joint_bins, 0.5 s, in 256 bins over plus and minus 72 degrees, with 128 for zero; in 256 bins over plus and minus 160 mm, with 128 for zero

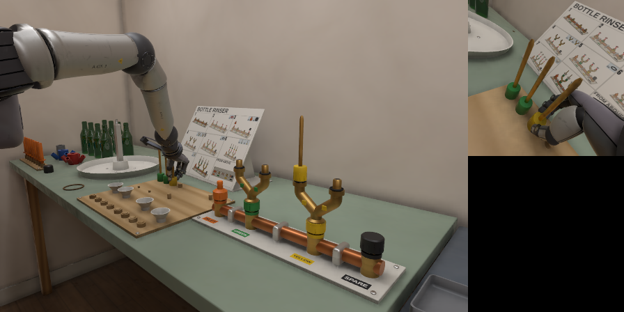R joints 103 -10 25 71 49 5 -51, 577 122 30, -8 30 -95, 97 26 0, 19, tips 13 22 104, 19 55 105, 4 54 105, -8 34 51. Torso joints 760. Base. Camera -16 -775 318, 69 70 -20, 71 -71 -1

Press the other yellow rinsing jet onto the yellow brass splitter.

136 126 126 133 132 125 130 13 128 128 128 128 128 128 128 128 129 128 129 126 128 128 128 128
